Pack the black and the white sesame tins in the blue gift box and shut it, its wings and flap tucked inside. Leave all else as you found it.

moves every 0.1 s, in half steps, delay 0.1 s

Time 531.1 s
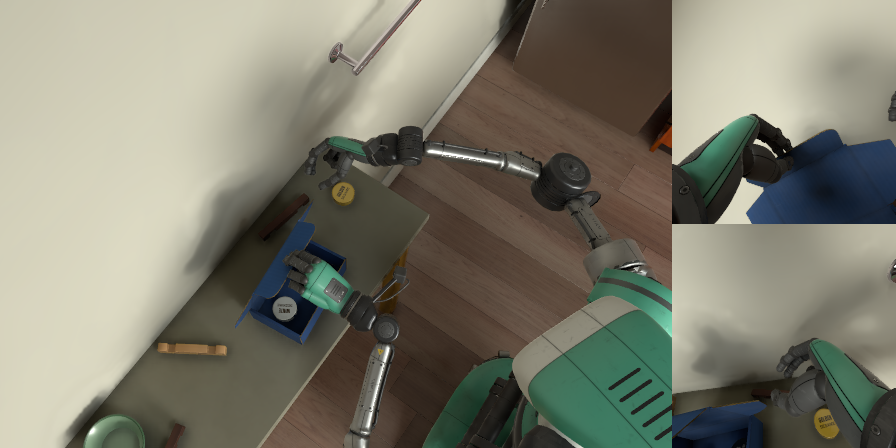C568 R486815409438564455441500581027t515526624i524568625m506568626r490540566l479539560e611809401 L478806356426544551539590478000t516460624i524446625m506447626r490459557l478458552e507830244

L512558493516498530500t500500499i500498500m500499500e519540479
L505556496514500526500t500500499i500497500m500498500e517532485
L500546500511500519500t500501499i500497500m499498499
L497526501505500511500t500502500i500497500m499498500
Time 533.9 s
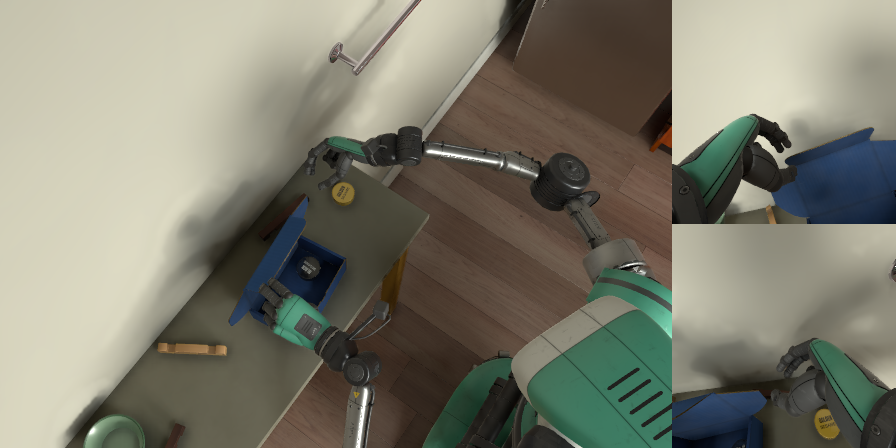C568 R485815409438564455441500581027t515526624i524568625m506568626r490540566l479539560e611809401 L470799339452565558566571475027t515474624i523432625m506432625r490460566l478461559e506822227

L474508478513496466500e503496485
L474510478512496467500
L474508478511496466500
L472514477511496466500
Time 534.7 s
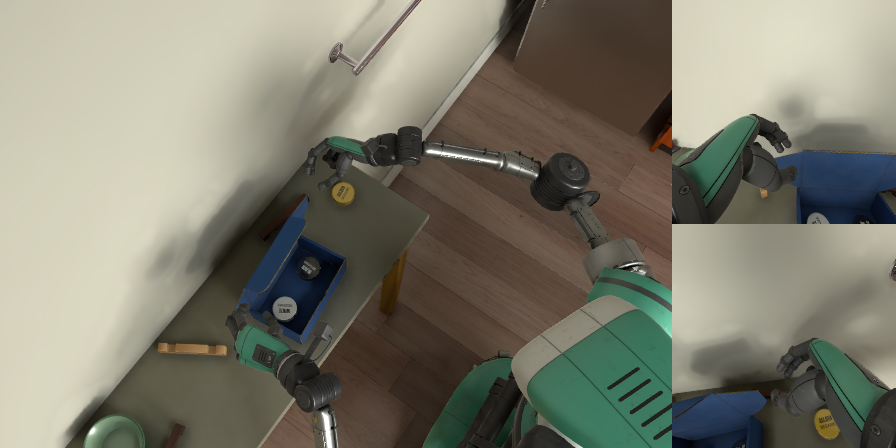C568 R485815409438564455441500581027t515526624i524568625m506568626r490540566l479539560e611809401 L458805329485571569594531488027t515474624i523432625m506432625r490460566l478461559e507821220

L444528469512496467500
L433536467512496467500
L435538468511496473500
L447530474508498481500e499500497
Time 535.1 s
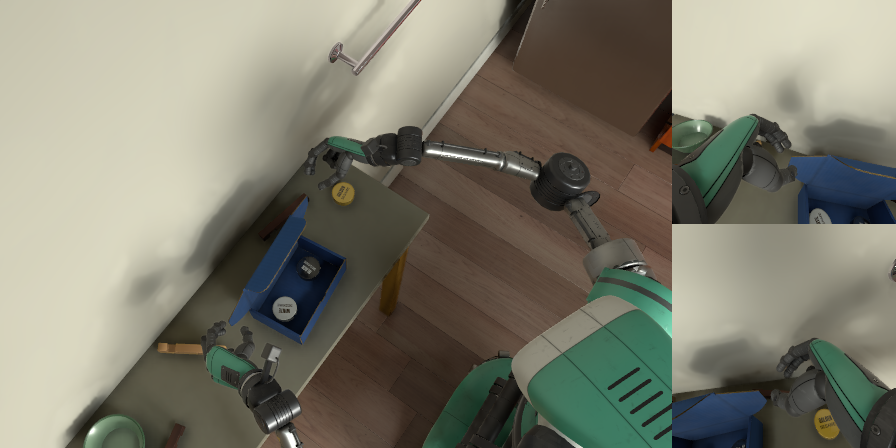C568 R485815409438564455441500581027t515526624i524568625m506568626r490540566l479539560e611809401 L446812323500566575599507493027t515474624i523432625m506432625r490460566l478461559e508822219

L467518485503498488500
L487506494
hold
L501498498500500500500
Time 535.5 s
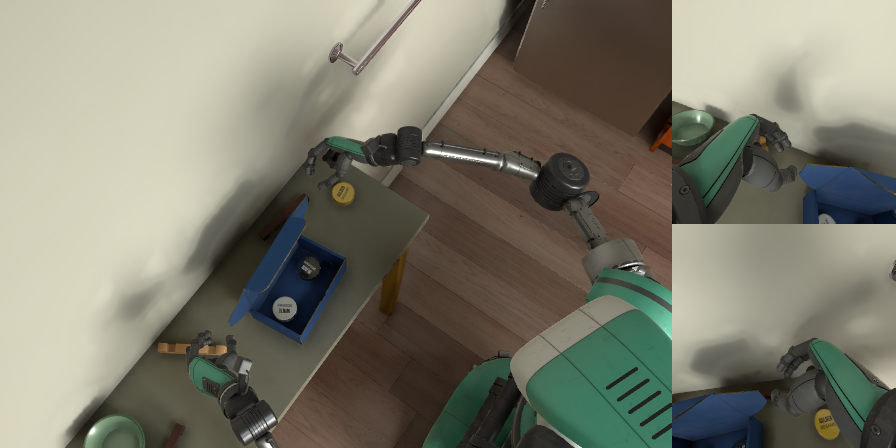C568 R485815409438564455441500581027t515526624i524568625m506568626r490540566l479539560e611809401 L440816320505564576600500494027t515474624i523432625m506432625r490460566l478461559e508822219

hold
L500500500
R496504488 L506506513
R487512469500502500500m500499499 L513514531500498500500
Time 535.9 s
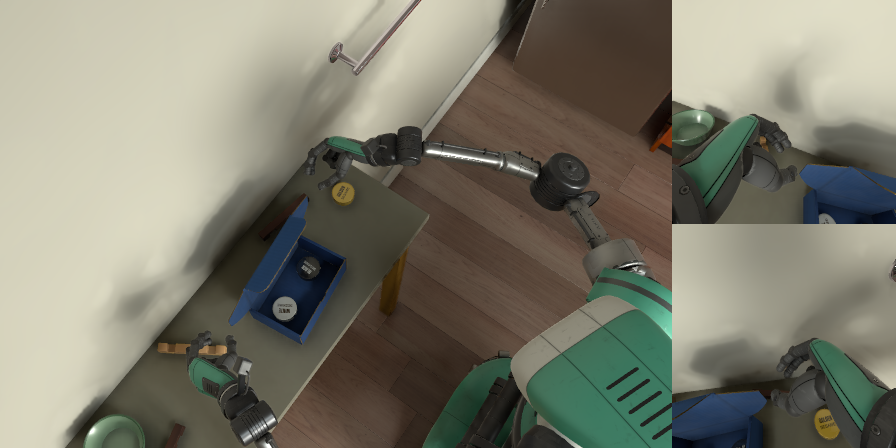C568 R485815409438564455441500581027t515526624i524568625m506568626r490540566l479539560e611809401 L440816320505564577600500494027t515474624i523432625m506432625r490460566l478461559e508822219

R480518458t500505500i500496500m500494499 L518518541t500495500i500504500m500504500
R477516456m500495500 L520518545
R477514458i500496500m500496500 L520514542i500504500m500504500
R480512462t500504500i500496500m500496500 L519512537t500496500i500504500m500504500
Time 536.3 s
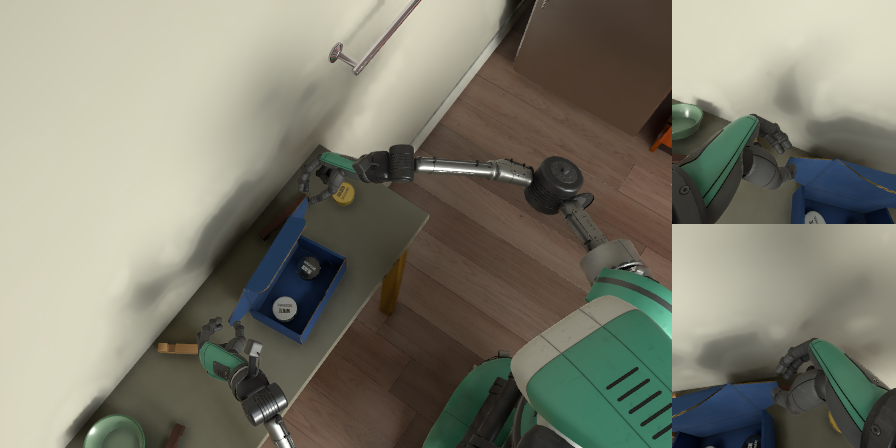C568 R480819399438564456442500581018t515530624i524564625m506563625r490540566l479539560e607811399 L444820330504564577600500495019t515470624i523436625m506436625r490460566l478461559e507825225

R487508472t500503500i500496500m500495500 L515508524t500496500i500504500m500504500
Rt500504500i500496500 L508502510i500504500m500504500
Rt500504500i500496500m500495500 Lt499496500i500504500m500504500
Rt500504500i500496500m500495500 L500498500t499496500i500504500m500504500
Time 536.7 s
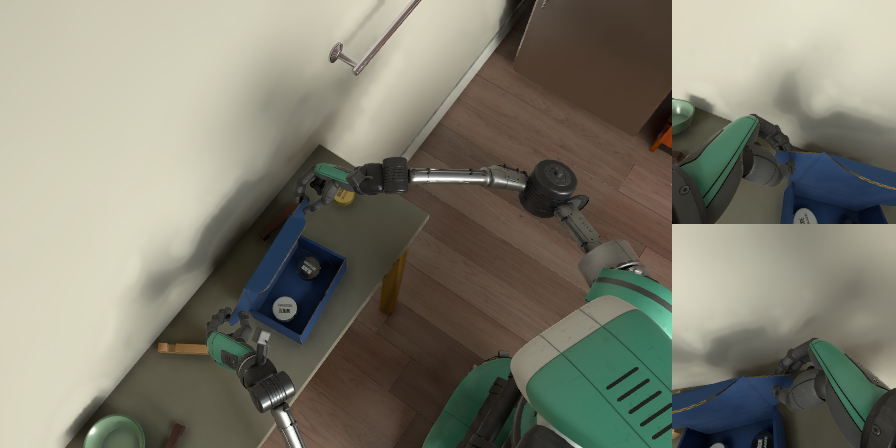C568 R478820395438564456442500582011t515534624i524560625m506559625r490540566l479539560e606812398 L446821334504564577600500495011t516466624i523440625m506439625r490460566l478461559e507826226

Rt500504500i500496500m500495500 Lt500496500i500504500m500504500
Rt500504500i500495500m500495500 Lt500495500i500505500m500505500
Rt500499500i500495500m500500499 Lt500496500i500505500m500505500
Ri500495500 Lt500501500i500505500m500499500
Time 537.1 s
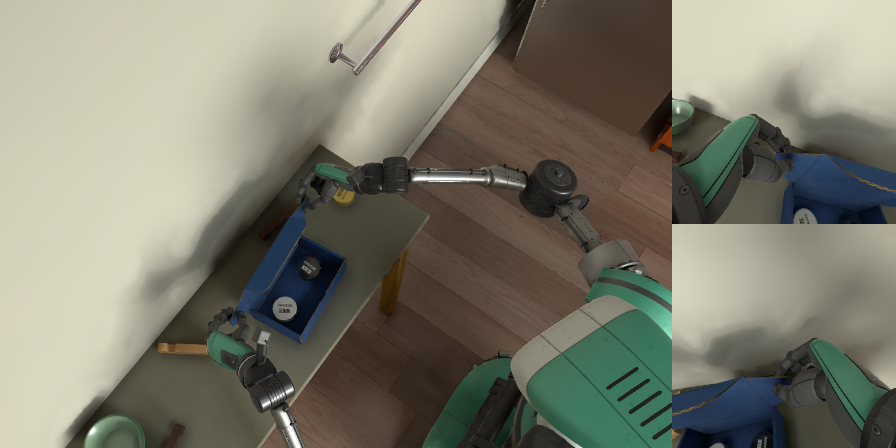C568 R479820396438564456442500581003t515537625i524555625m506555626r490540566l479539560e606812399 L446821334504564577600500495003t515462625i524445625m507443626r490460566l478461559e507826227

Rt500503499i499500500m500497499 Lt500497499i500501500m500502499
Rt500508498i499499499m500495499r500500498l500500498 L503498499t501493497i499501499m499504498r500500498l501500499
Rt500509498i499499499m500494499r500500497 Lt501491497r500500497l501500497
Rm500495498l500500497 Li500502499
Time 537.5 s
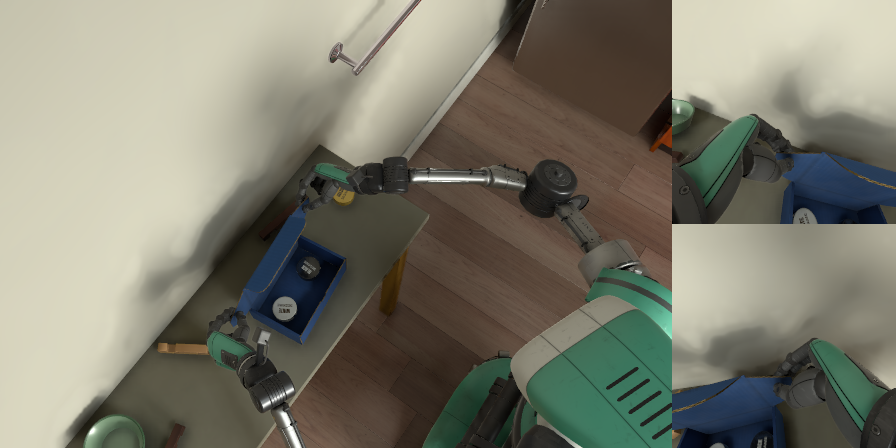C568 R479820396438564455442500581001t515538624i523553625m506554626r490540565l479539559e606812399 L446821334504564577600500495000t515461624i523447625m506444625r491460565l479461559e507826226

Rm499494497r500500497 Li500502499m500505498r500500497
Rr500500497l501500498 Lt501494498r500500497l500500498
R502500497500504500500r500500497l501501498 L503500499500496500500l500500498
R511502491500516500500r500500497l500501498e509494504 L515500496500484500500r500500497l500499498
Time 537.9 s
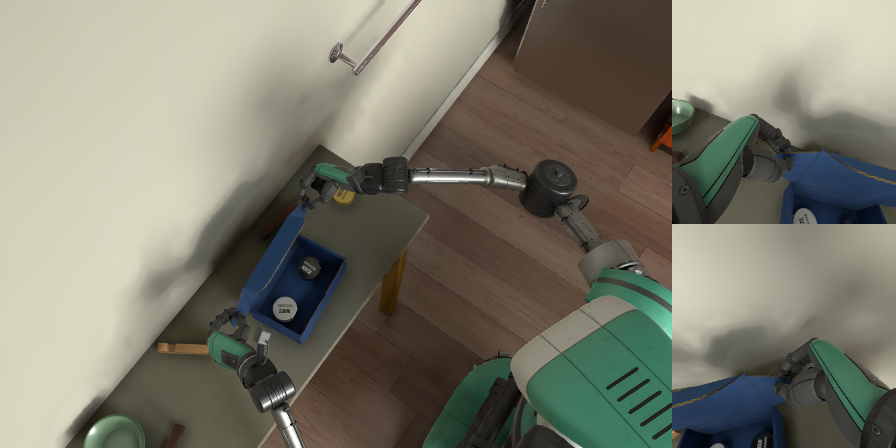C568 R479820395438564456442500582000t515538624i523552625m506554626r490540562l479539556e606812399 L446821334504564577600500495000t515460624i523448625m506444625r491460561l479461556e507826226

R521502483500530500500 L526502493500470500500
R524502478500536500500t501507498r500501498l500500498 L533502493500464500500
R522504474500538500500 L534506496498464499500r499499499l500499498
R519504472500538500500 L533506501498464499500
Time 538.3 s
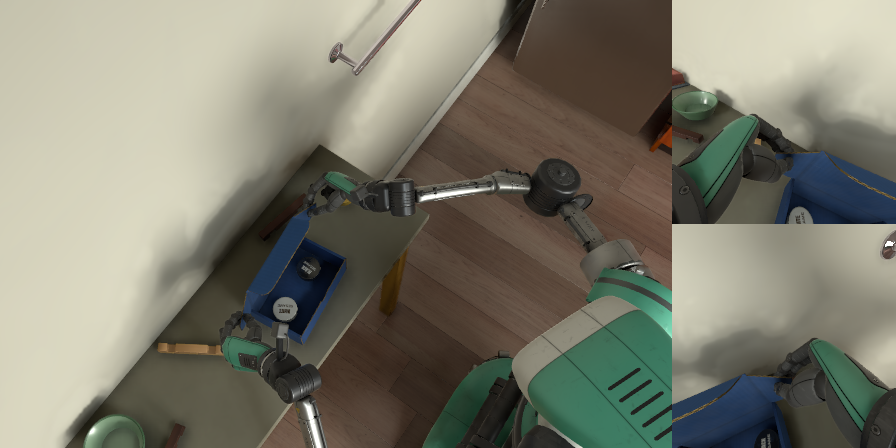C568 R483821392428564473465500594000t515539624i523552625m506554626r490541559l479540553e607812399 L452821332484564575598500520000t515460624i523448625m507444625r491460559l479460554e508828227

R518506469500538500500r499501499l500501499 L535506505500462500500
R517506463498536503500 L542508509504462501500r500499499e497512537
R513508458498534506500e466506482 L544510513506466502500
R507510454499528509500e466506479 L543512519507472504500
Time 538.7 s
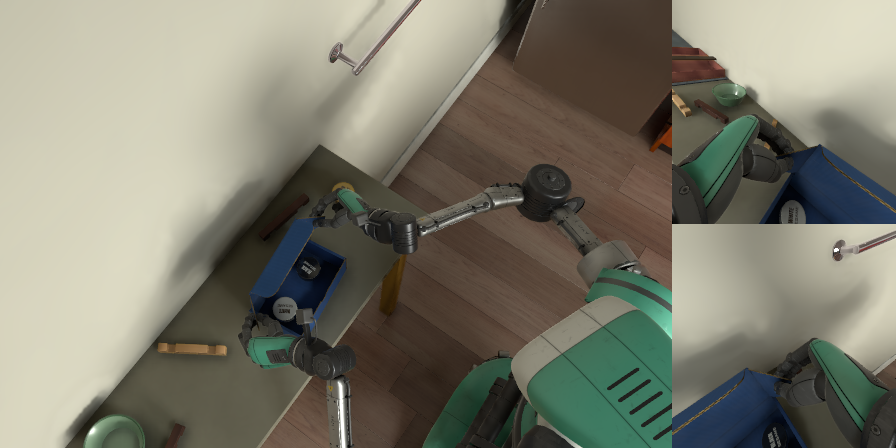C568 R486822385422562493491500600000t516539624i523552625m506553625r490542558l478541553e602814396 L459822332464562570589500546000t515460624i523447625m506446625r490459558l478459552e507831234

R503512452499522512500e470510480 L541514525508480506500
R505518457500512514500t500505498i499497498r500501499 L539520521513490506500
R508524462499502516500t499504499i499497499m500498499 L536528515514496507500t499494499m500501500r500499499
R516532472500500514500t499502500i500498500m500499500r500500499 L532534502512500508500
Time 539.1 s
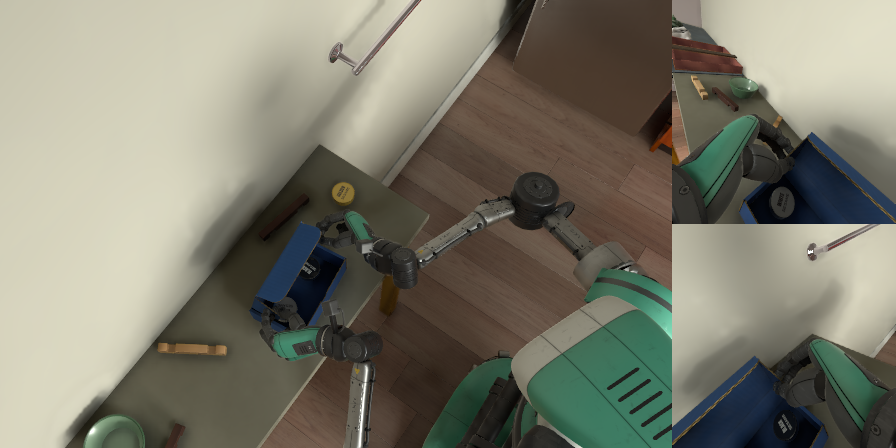C568 R488825377415552502502500600001t517538624i523555625m506552625r490542557l478541552e599817393 L467825336453552571583500555001t517462624i524444626m506447624r490458558l478459552e509835238

R521538480501498513500t499501500i500499500m500501500r500499501 L528542495510502507500m500499500
R519544486499498512500t500500499i500499499m500502500 L520548492508504506500
R517546492499498509500t500500499i499500499m500503500 L514548493507504504500
R515546496499498509500t500499499i499501499m500503500 L512548493507502504500m500502499e514514471
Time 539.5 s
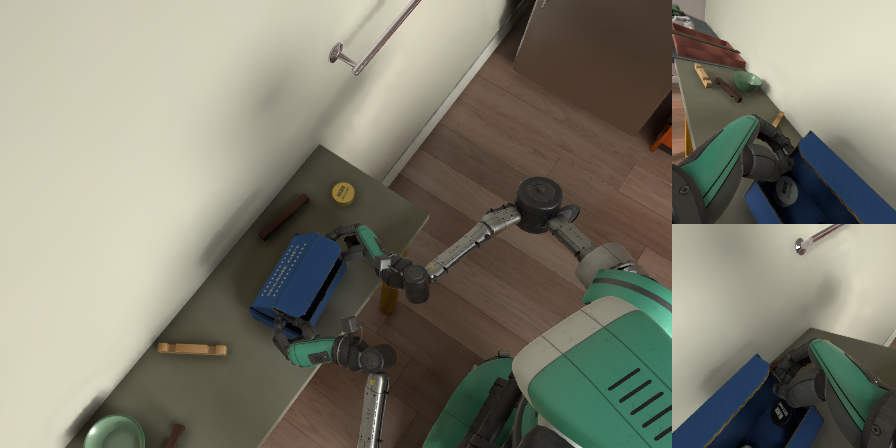C568 R492831374411545502502500600004t516536625i524557626m506553625r490541558l478541552e602822394 L471831333451545575583500555002t515461625i524443626m506446625r490458557l478459552e512839233

R511540498499498509500t500494499i500505499m500508500r500500501l500499501 L509544497507502504500e512510475
R506522499t499488500i500512500m500513500r500499504l500499504 L506528499
Rt499488500i500515499m500514500r500499504l500499503
Ri500513500r500499504l500500503
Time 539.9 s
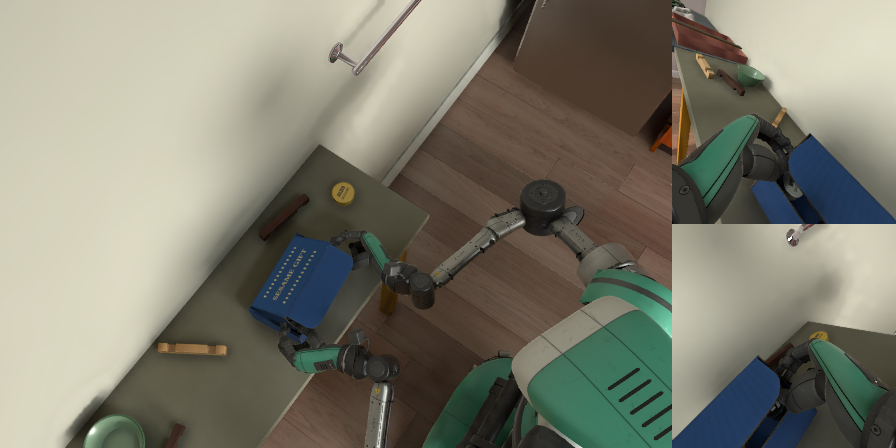C568 R494838374409540501501500600020t516529624i524565625m506564625r490541561l478540555e606827394 L473838332449540577583500555002t514461625i524444626m507446625r490458557l478459552e515842228

Ri500504500r500500504
Ri500499501r500500502l500500502
Rr500500502
R501500503i500498500r500500502 Lt503493497i498506498
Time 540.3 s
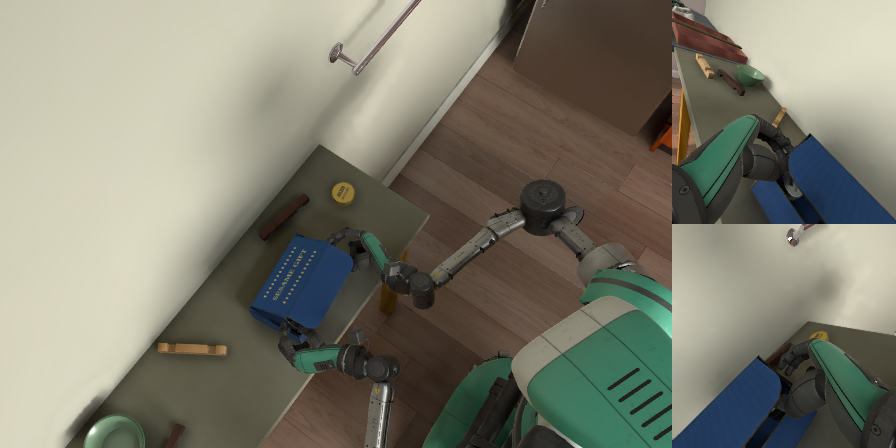C568 R494838374409541501501500600033t515523624i524572625m506570625r490540565l478540557e606827394 L473838332449540577584500555002t514461625i524444626m507446625r490458557l478459552e515842228

Rl501500501
Rr500500501
hold
Rl500499501
